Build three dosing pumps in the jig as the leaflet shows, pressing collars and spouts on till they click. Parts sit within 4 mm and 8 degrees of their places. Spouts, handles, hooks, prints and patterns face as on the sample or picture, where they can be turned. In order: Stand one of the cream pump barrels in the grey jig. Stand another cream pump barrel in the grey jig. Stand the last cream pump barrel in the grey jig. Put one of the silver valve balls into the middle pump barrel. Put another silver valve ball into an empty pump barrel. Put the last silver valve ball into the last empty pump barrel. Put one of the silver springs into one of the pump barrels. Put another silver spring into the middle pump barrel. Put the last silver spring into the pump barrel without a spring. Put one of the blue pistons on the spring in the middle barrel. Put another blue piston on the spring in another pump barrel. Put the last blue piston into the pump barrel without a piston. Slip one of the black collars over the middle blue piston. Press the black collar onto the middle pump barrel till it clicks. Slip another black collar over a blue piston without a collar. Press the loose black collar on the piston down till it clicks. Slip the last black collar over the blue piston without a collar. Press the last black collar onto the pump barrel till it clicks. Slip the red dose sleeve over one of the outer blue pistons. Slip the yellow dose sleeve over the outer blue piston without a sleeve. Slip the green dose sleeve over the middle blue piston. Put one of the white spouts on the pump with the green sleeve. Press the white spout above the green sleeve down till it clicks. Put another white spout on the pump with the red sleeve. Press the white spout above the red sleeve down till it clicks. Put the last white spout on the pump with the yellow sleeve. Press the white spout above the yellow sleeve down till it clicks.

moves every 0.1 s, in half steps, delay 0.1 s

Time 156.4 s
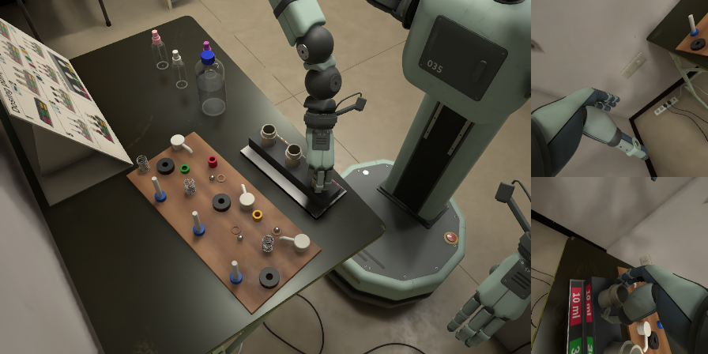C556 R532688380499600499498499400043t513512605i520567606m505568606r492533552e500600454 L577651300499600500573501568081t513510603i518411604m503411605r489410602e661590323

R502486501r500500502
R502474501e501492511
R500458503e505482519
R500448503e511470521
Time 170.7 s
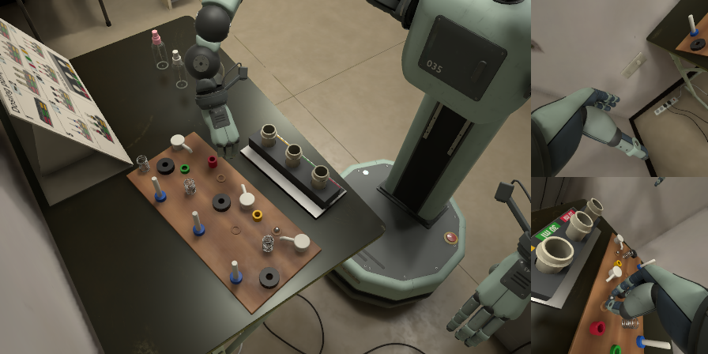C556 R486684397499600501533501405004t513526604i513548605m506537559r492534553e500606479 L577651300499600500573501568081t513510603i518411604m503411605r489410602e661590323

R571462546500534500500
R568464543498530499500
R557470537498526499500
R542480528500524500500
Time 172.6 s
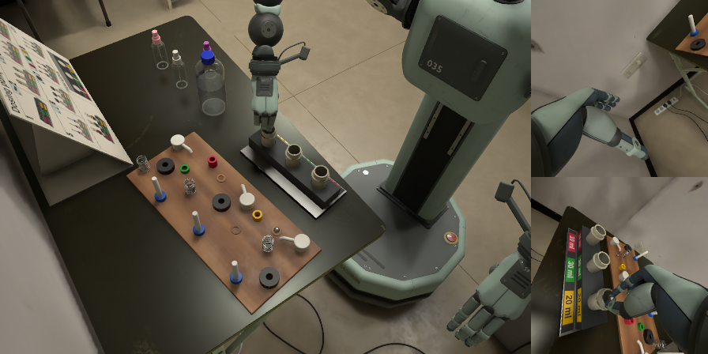C556 R504680409500600501497501400004t513526604i513548605m506537559r492534553e506612499 L577651300499600500573501568081t513510603i518411604m503411605r489410602e661590323

Rt500501500i500499500r500500499
Rt500499500i500500499r500500501
Ri500501500r500500501
Rt500499500i500501500
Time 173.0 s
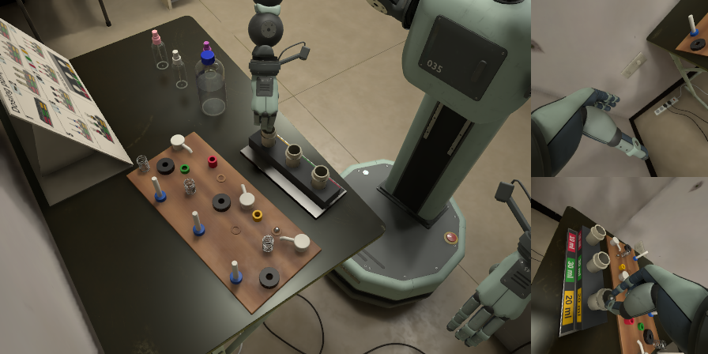C556 R504680409500600501497501400005t512525604i513548605m506537559r492534553e506612499 L577651300499600500573501568081t513510603i518411604m503411605r489410602e661590323

Rt500499500i500502500
Rt500497500i499504500
Rt500495500i499508500m500500502r500500501
Rt500497500
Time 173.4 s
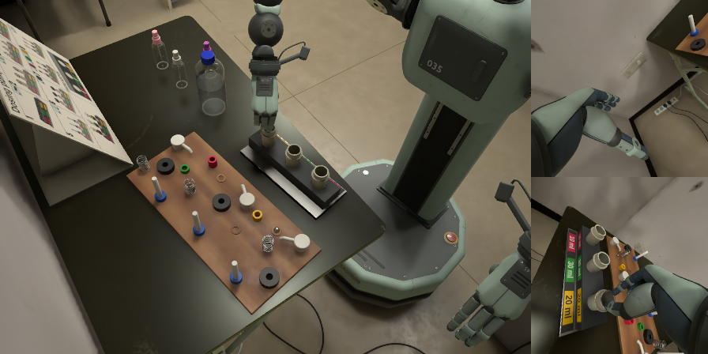C556 R504680409500600501497501400009t512523604i513551605m506537559r492534554e506612499 L577651300499600500573501568081t513510603i518411604m503411605r489410602e661590323

Rt500499500r500500502
Rt500501500m500500501r500500501
hold
R502496501m500500501
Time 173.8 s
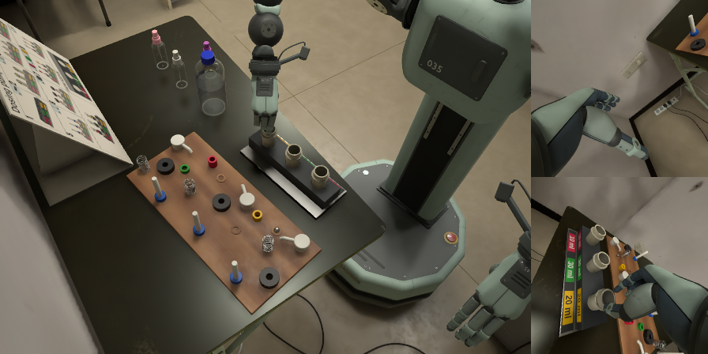C556 R504680409500600501497501400013t512521604i512557605m506537561r491534555e506612499 L577651300499600500573501568081t513510603i518411604m503411605r489410602e661590323

R501484498499508502500
R501472496499518502500
R502480484502526501500
R505496468502532501500
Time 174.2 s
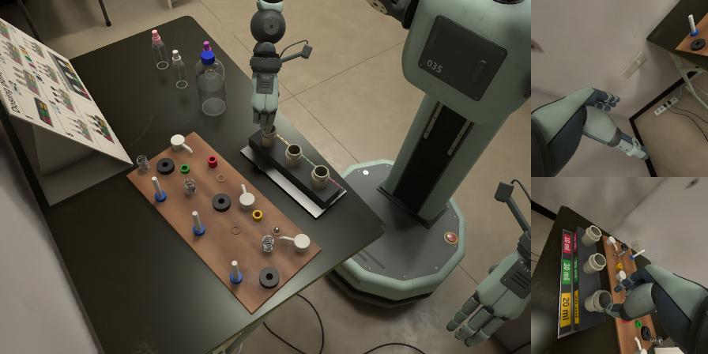C556 R504676408499600500489500401013t512521604i512557605m506537562r491534555e506608497 L577651300499600500573501568081t513510603i518411604m503411605r489410602e661590323

R506510447500544500500
R509516431500552500500e479438374
R510520422500558500500e489438342
R509522418498560499500
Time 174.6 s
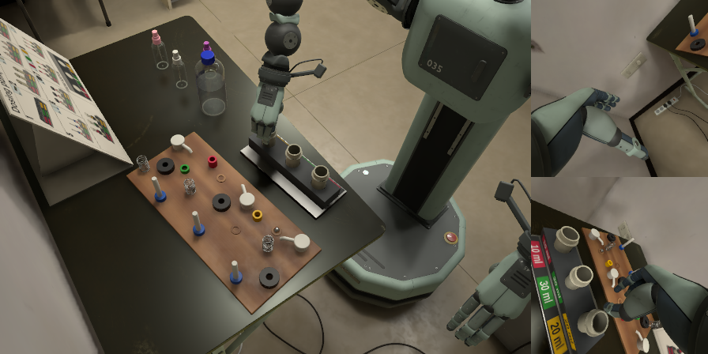C556 R505679395499600502457502410013t512521604i512557605m506537562r491534555e503595472 L577651300499600499573501568081t513510603i518411604m503411605r489410602e661590323

R510520416497560500500
R510520416499560502500
R510520419499560502500
R510520419499560502500
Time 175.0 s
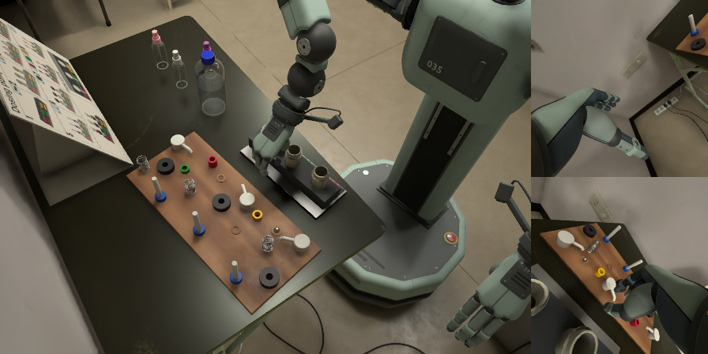C556 R506684377500600503423501436013t512521604i512557605m506537562r491534555e511590435 L577651300499600500573501568081t513510603i518411604m503411605r489410602e661590323

R508518422499558502500
R507518427497554500500
R506516444497548500500
R504516462499540502500
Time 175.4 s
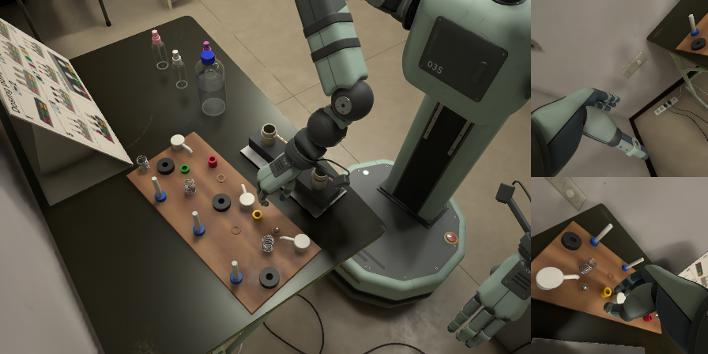C556 R508688362500600502405501469013t512521604i512557605m506537562r491534555e521594416 L577651300499600500573501568081t513510603i518411604m503411605r489410602e661590323

R502520478499530502500e540528452
R501526488499522502500
R501518496500512500500
hold
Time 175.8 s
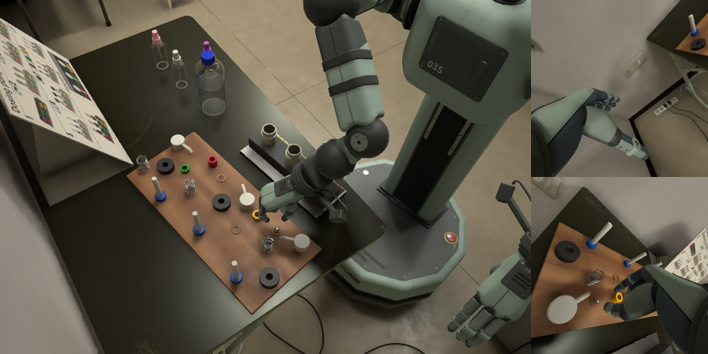C556 R508693356500600502400500493013t512521604i512557605m506537562r491534555e529602404 L577651300499600500573501568081t513510603i518411604m503411605r489410602e661590323

hold
hold
hold
R503514500498500499500
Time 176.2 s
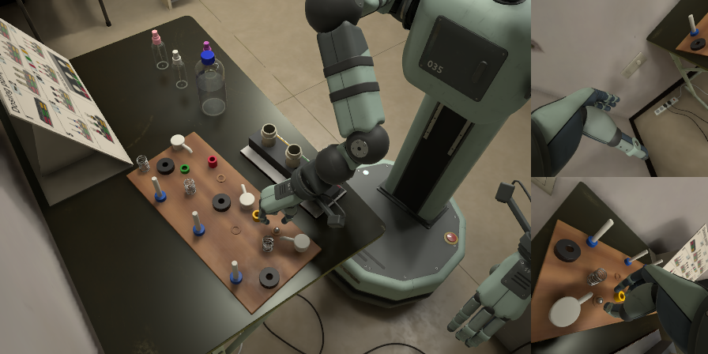C556 R508694356500600502400500494013t512521604i512557605m506537562r491534555e529602404 L577651300499600500573501568081t513510603i518411604m503411605r489410602e661590323

R506530499497500498500
R504536501
R500530503
R500516503
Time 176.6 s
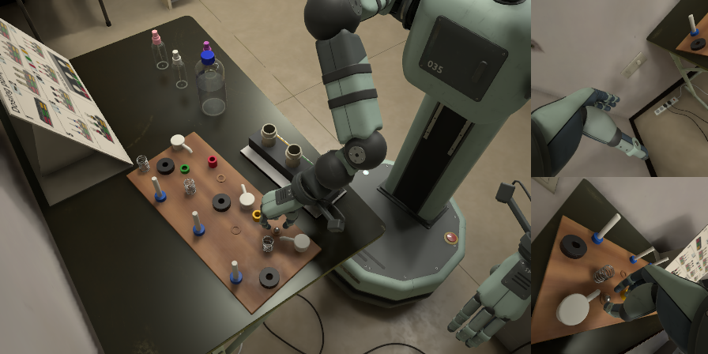C556 R509700355501600501400501494013t512521604i512557605m506537562r491534555e529606403 L577651300499600500573501568081t513510603i518411604m503411605r489410602e661590323

hold
hold
Rt500502500i500498500
Rt500505500i500494500
hold
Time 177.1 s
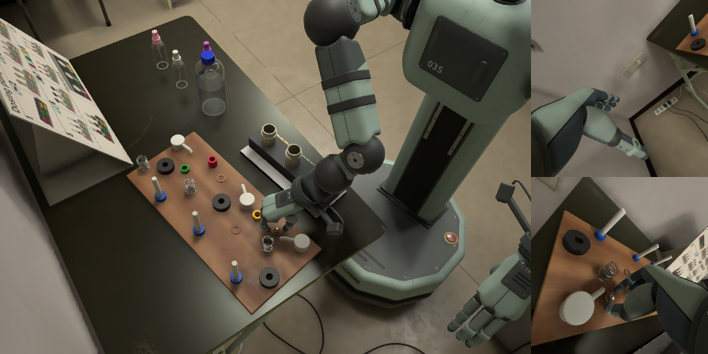C556 R509701355501600501400501494012t512522604i512557605m506537562r491534555e529607402 L577651300499600500573501568081t513510603i518411604m503411605r489410602e661590323

Rt500504500i501494500
Rt500504500i501494500
R500500503t500504500i501494500
Rt500502500i500497500
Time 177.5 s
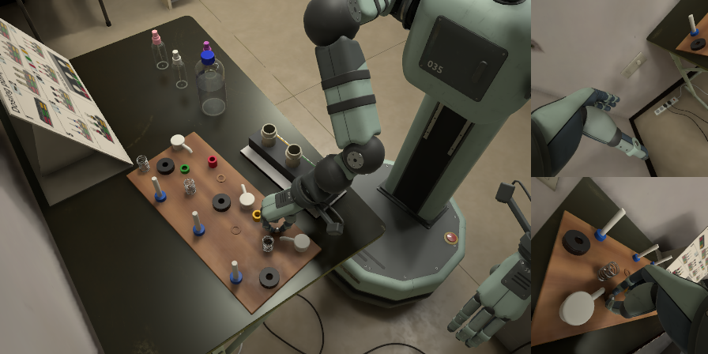C556 R509701355501600501400501494003t512527605i513550606m506537562r491534555e529607402 L577651300499600500573501568081t513510603i518411604m503411605r489410602e661590323

R500500503t500502499i500496498m500500499
Rm500500498r500500499
Rt501503499r500500498
R500498503m500500498
